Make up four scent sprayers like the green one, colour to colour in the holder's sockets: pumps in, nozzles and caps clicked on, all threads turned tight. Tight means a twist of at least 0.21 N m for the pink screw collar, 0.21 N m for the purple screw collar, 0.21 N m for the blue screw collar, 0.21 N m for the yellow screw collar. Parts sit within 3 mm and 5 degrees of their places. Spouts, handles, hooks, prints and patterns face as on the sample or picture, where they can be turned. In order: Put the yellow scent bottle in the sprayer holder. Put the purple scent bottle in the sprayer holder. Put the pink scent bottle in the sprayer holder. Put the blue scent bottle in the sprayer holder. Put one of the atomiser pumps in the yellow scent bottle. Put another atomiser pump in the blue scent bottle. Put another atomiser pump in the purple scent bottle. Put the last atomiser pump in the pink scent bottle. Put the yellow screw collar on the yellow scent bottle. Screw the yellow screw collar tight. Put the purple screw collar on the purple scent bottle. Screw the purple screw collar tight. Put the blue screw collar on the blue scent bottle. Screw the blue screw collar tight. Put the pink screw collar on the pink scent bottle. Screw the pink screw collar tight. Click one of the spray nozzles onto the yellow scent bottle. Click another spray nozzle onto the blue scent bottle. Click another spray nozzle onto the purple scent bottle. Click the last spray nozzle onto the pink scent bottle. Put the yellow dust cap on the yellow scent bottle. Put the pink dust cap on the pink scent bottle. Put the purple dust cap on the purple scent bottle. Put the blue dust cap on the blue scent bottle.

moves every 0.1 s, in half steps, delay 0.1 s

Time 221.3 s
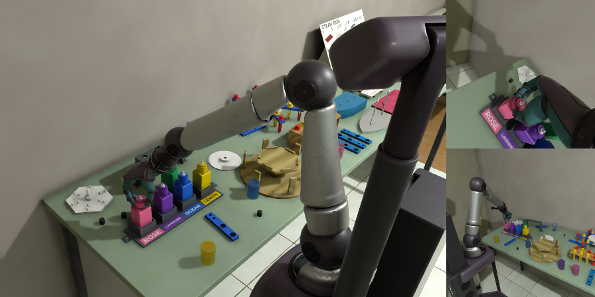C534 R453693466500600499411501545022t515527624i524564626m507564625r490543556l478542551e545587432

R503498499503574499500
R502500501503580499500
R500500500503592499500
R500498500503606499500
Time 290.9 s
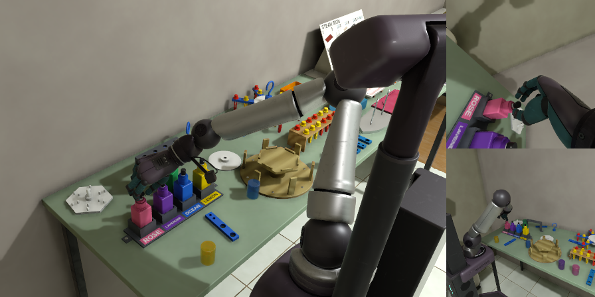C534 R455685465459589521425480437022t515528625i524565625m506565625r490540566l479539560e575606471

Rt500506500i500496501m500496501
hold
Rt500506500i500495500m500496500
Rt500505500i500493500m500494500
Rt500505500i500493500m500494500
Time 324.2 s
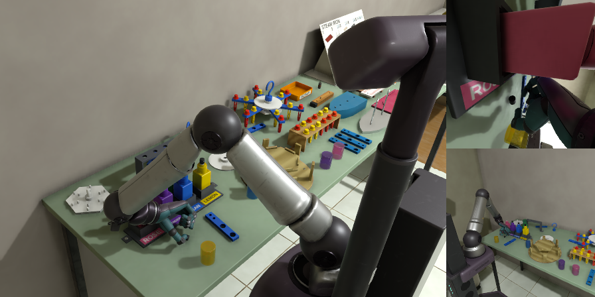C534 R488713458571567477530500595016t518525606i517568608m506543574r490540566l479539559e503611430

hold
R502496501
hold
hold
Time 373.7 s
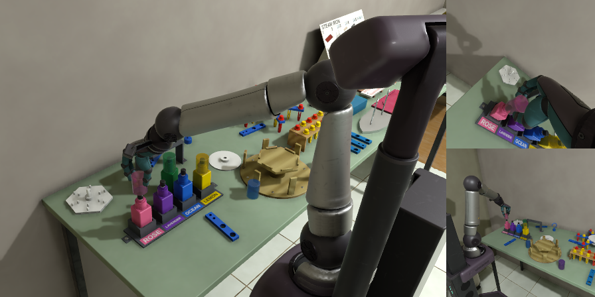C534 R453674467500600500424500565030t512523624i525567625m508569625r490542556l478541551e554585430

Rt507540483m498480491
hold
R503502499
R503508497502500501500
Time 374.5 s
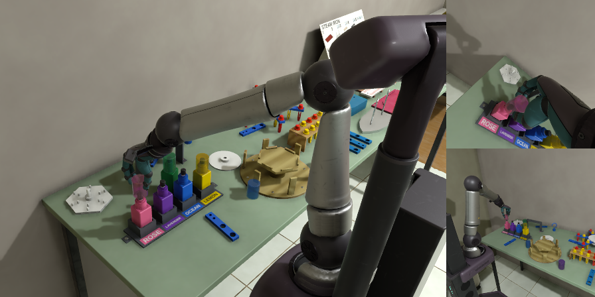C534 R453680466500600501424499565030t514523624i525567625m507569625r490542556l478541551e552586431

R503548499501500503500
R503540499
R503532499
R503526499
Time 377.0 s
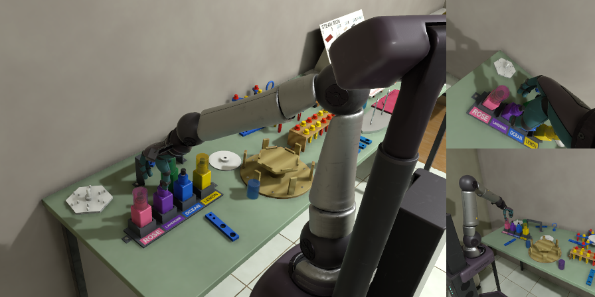C534 R469679475498600502424497565053t515513625i523581625m506580625r490540563l478539556e561584423

R649498586500504500500r500500502l500500502
R649498586r500500502l500500502
R650498586500504500500r500500502
R650498586
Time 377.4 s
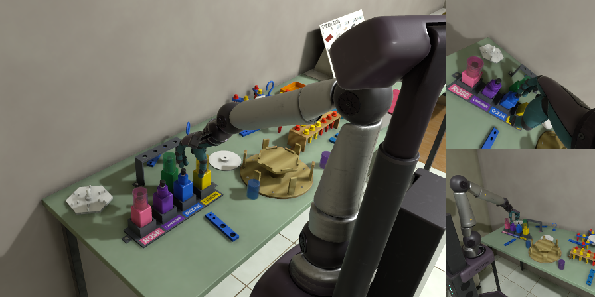C534 R496678491498600501426498568052t515513625i523580625m506580625r490540566l478539559e565583414

R648498587500502500500l501500501
R649498586501502498500
R649498586501502498500
R650500586501504498500
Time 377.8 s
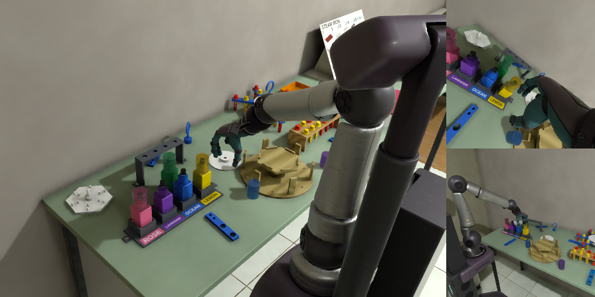C534 R517678504499600501427498569052t515513625i523580625m506580625r490540566l479539559e565583415

R650502586
R650502586500504500500e528506564
R649504586
R649506586498504499500
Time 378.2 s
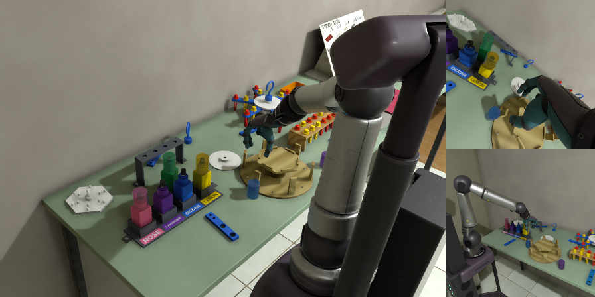C534 R541679518498600501429498570052t515513625i523580625m506580625r490540566l479539560e569584424

R649510586499504497500
R649512586
R649518586501504498500
R649522584501504498500
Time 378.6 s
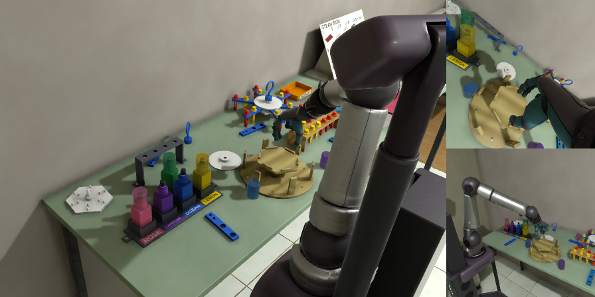C534 R565680532499600500430499571052t515513625i523580625m506580625r490540566l479539560e577587438

R647530583501504498500
R644538581501504498500
R633550575500504500500
R619562567
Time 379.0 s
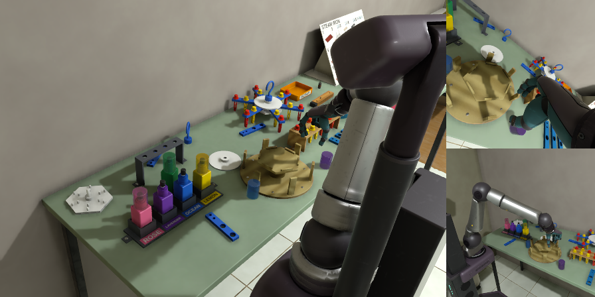C534 R588686546500600500431500573052t515513625i523580625m506580625r490540566l479539560e588595452

R591572551
R563574535501502498500
R535564519
R516550509
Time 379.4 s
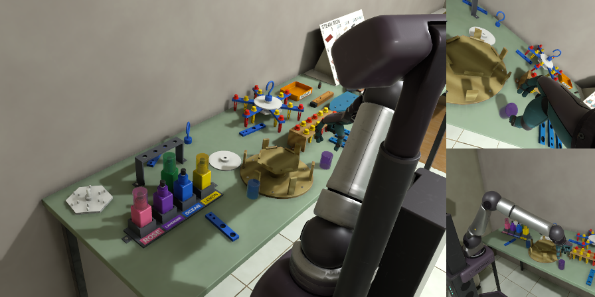C534 R601699553500600500432500574052t515513625i523580625m506580625r490540566l479539560e596604462

R506530502
hold
hold
R499500497
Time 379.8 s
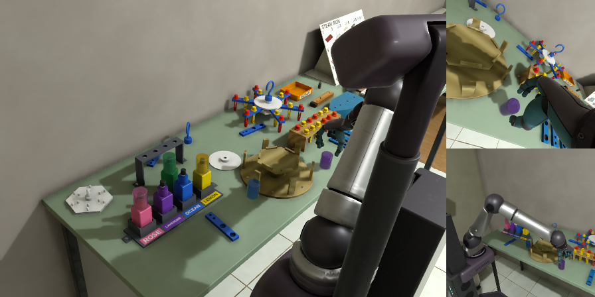C534 R601702553500600500432500574052t515513625i523580625m506580625r490540566l479539560e597606463

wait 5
R497498497
hold
hold
R497500497
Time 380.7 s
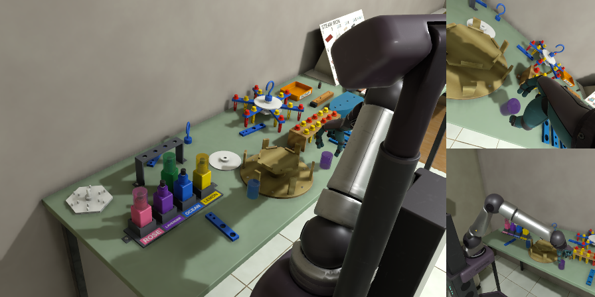C534 R601702553500600500432500574052t515513625i523580625m506580625r490540566l479539560e597606463

hold
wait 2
R499508497
R499518497
R499532497
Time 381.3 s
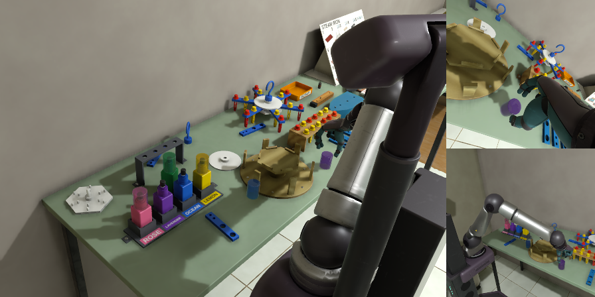C534 R601703553500600500432500574052t515513625i523580625m506580625r490540566l479539560e598606464

R499538497
R499534497
R500526496
R499514497
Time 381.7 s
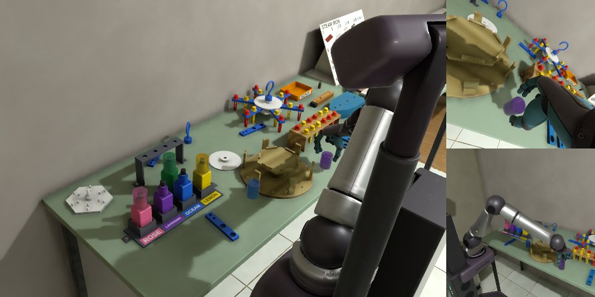C534 R601709553500600500432500574052t515513625i523580625m506580625r490540566l479539560e599609465

hold
hold
hold
Rt500505500i500495500m500495500
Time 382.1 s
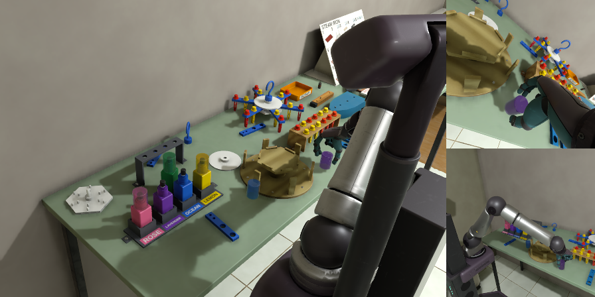C534 R601710553500600500432500574052t515513625i523580625m506580625r490540566l479539560e599609465

hold
R501498498t500505500i500495500m500495500
Rt500505500i500495500m500495500
Rt500504500i500495500m500495500
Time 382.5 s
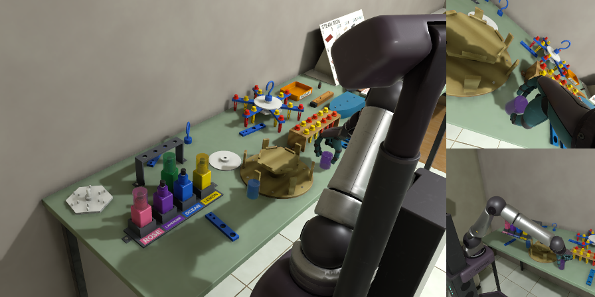C534 R601710553500600500432500574041t515518625i523575625m506574625r490540566l479539560e599609466

Rt500505500i500495500m500495500
Rt499505500i500495500m500495500
Rt499500500i500495500m500501500
Rt500508498i500497499m500497499
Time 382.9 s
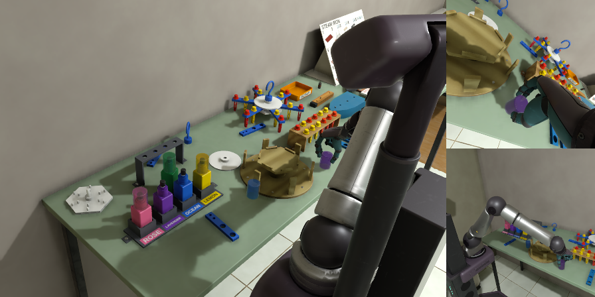C534 R601710553500600500432500574035t515520625i524569626m506571626r490540566l479539560e599609465

Rt502525493i499490497m500489496r500500498l500500498
Rt505540485i498483494m499482493r500500497
Rt505541483i497479494m499480492l500500497
R499496497t505541483i497479493m499479491r500500497
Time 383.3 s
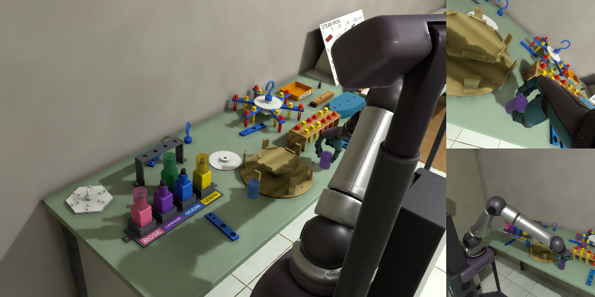C534 R601710553500600500432500574031t515524624i524569625m505570625r490540564l479539557e599609466

R499484497r500500497l501501498
R497464497i498478493r500500497l501501498
R492434494r500500497l501501498
R481406488r500500497l500500498
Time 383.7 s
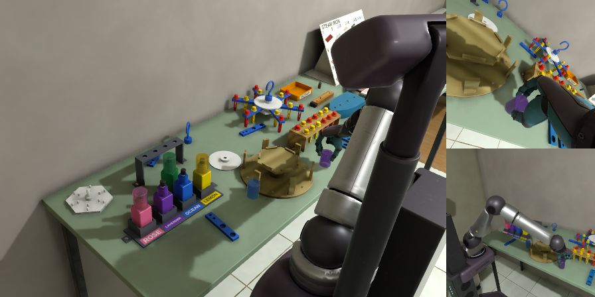C534 R600703553500600500433500574030t516524624i524569625m505570625r490540560l479540554e598607464

R460386477
R435374462m500480492r500501497l500500498
R409380449
R389392439
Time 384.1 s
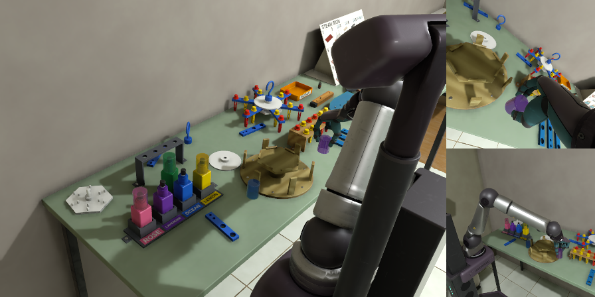C534 R590684547500600500433500574030t516524624i525569625m505570625r491541557l479540552e589597454

R373414430497502501500r499501499l500501499
R364430426
R357446421
R354458420r500502499l500501499
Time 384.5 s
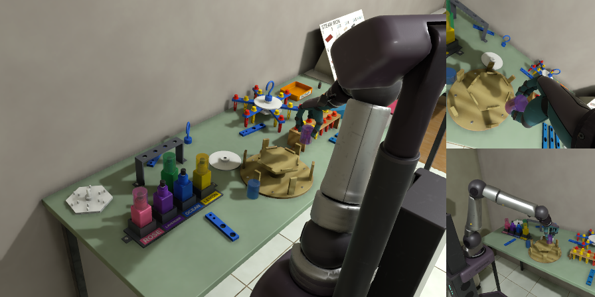C534 R568673535500600499433501574030t516524624i525569625m505570625r490541556l478541552e577588439

R353470417
R353478417
R353486417500502500500
R350490418
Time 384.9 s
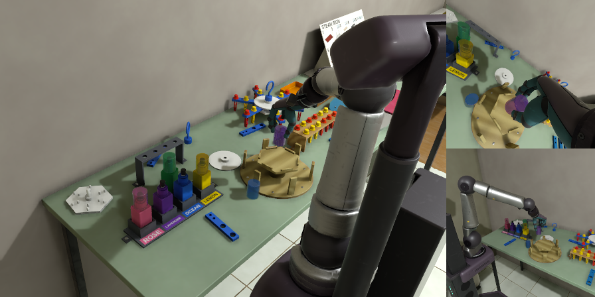C534 R546670524500600499433501575030t516524624i525569625m505570625r490543556l478542551e569584425

R350496418
R350498418
R352500419
R352500419
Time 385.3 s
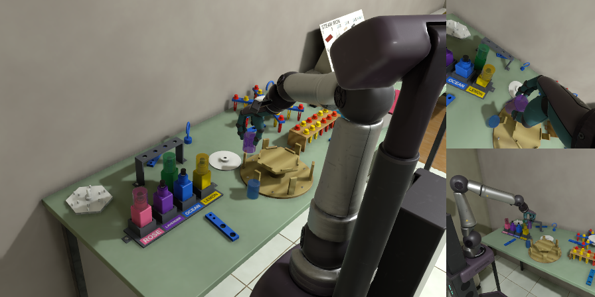C534 R522669511501600499434501575030t516524624i525569625m505570625r490543556l478542551e565583415

R353500417
R350500418
R350502418501502503500
R352504419
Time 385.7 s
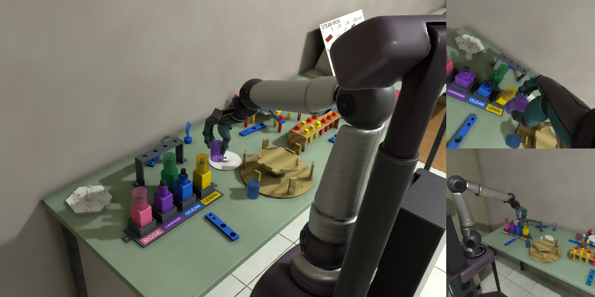C534 R498670498501600500434501575030t516524624i525569625m505570625r490543556l478542551e565583413

R357504421
R366504427499502502500
R383506436e478506564
R405510447
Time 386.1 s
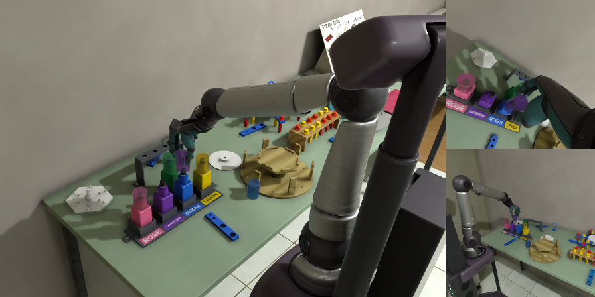C534 R475671485500600499434501575030t516524624i525569625m505570625r490543556l478542551e563583422

R435516464
R461518479
R483516489
R495508496
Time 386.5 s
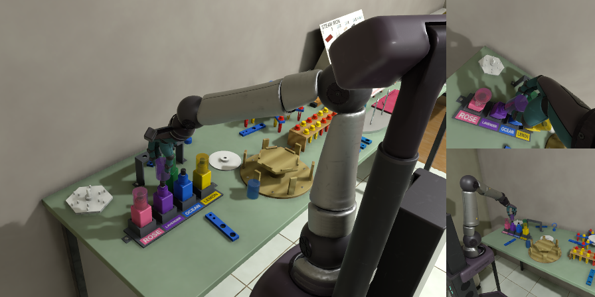C534 R466673481500600499435501576030t516524624i525569625m505570625r490543556l478542551e559584428

hold
Ri496478492
hold
hold
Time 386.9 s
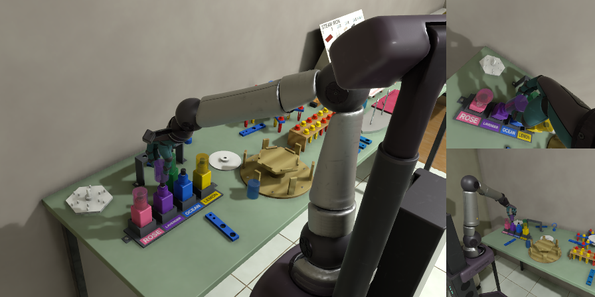C534 R466674481500600499435500576031t516524624i523569625m505570625r490543556l478542551e559584428

hold
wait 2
R506498502
hold
hold
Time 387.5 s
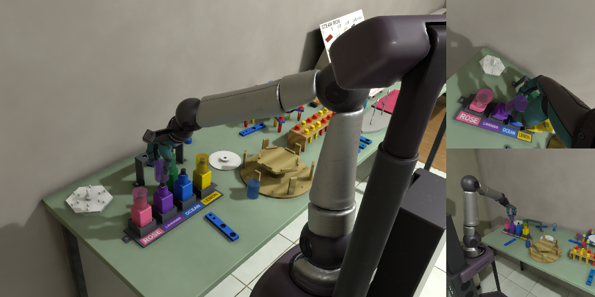C534 R466674481500600499435500576031t516524624i523569625m505569625r490543556l478542551e559584428

hold
Rt503540483m501480492
hold
hold
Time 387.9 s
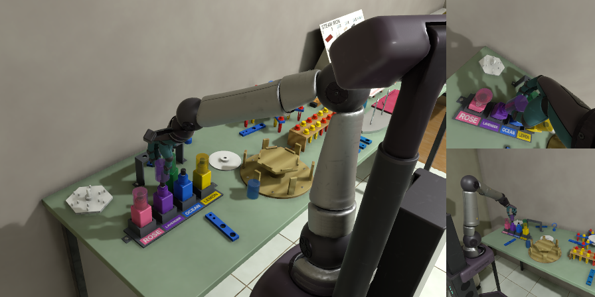C534 R466674481500600499435500576031t516524624i523569625m506570625r490543556l478542551e559584428

R503506497504500500500
R504514495
R502528494506500500500
R503540497
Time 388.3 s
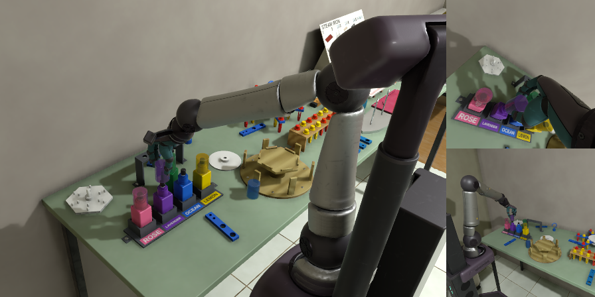C534 R466675480500600501435499576031t515524624i523569625m507570625r490543556l478542551e559584428

R503548499
R503552499
R503546499
R503538499
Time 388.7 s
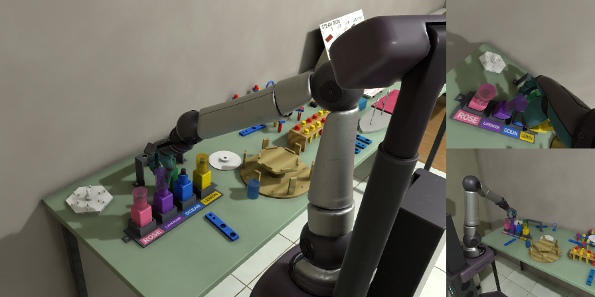C534 R467684480500600502435498576031t515524624i523569625m507570625r490543556l478542551e556585431

R503530499
R503524499
R503520497
R505522498
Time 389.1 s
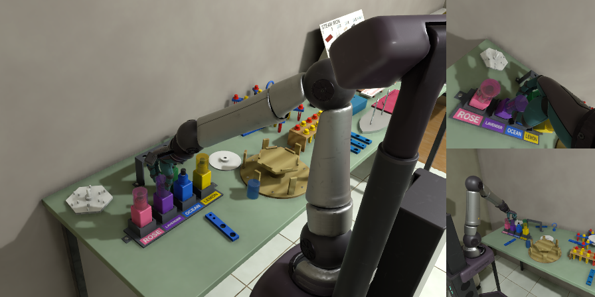C534 R466687480499600503435498576031t515524624i523569625m507570625r490543556l478542551e554586433

R505528498
R507530499
Rt505541482i498480494
hold
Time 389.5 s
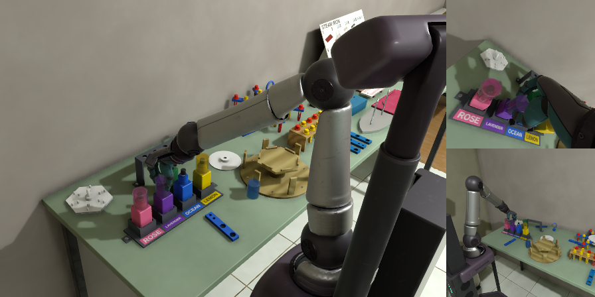C534 R466688480499600503435497576031t514523624i523568625m507570625r490543556l478542551e553586433

hold
hold
R504514500t502522494i499490498m499489497
R503502499t500499500i500499500m500499500
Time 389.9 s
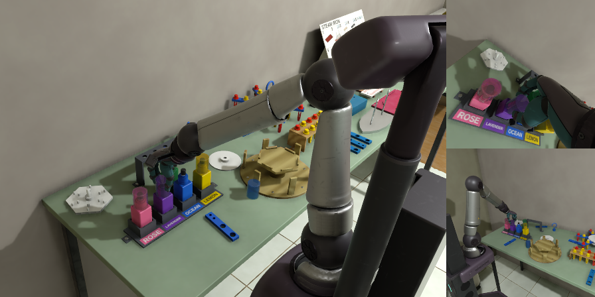C534 R466688480499600503435497576031t514523624i524569625m507570625r490543556l478542551e554586433

R502500501t500498500i500502500m500502500
R503498499t500496500i499504500m501504500
R503488499500500500500t500490500i499511500m500510500r500499502l500499501
R506470500502502501500t501489500i500513500m500512500r500497503l501497503
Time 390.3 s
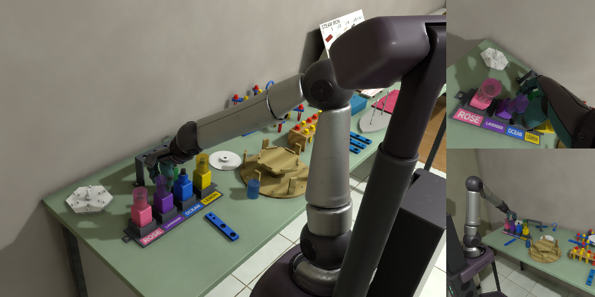C534 R466688480500600502435498576041t514519624i523574625m507575625r490543556l478542551e554586432

R516452504504512502500t501493500i500507500m499507500r500498506l500498504
R530442510502526501500t501499500m500501500r500499504l501498506
R555452523500550500500r500500503
R581470534497572501500i500499500r500500502l501500504
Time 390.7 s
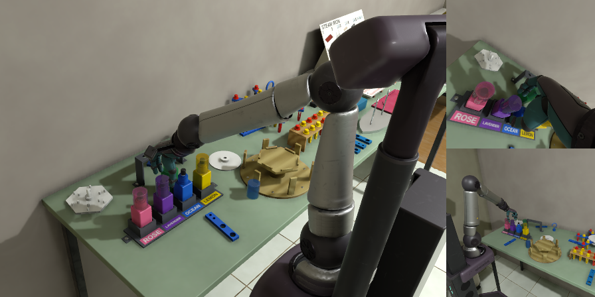C534 R470680482500600504445497583054t515512624i523581625m507581625r490541561l479539557e558584427

R603486543497592501500r500500502l500500502
R616494548500604500500r500500502l500500502
R622496551500610500500r500500502
R626498552500612500500r500500502
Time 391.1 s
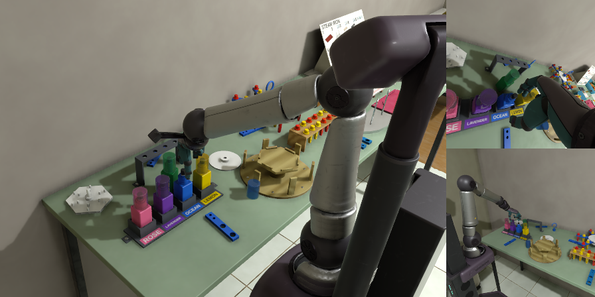C534 R487679489500600502495498600053t515513624i524581625m507581625r490540564l478539559e559584423

R626500552498612499500r500500502
R626504552498612499500e486508540
R626510552498612499500
R626516552498612499500
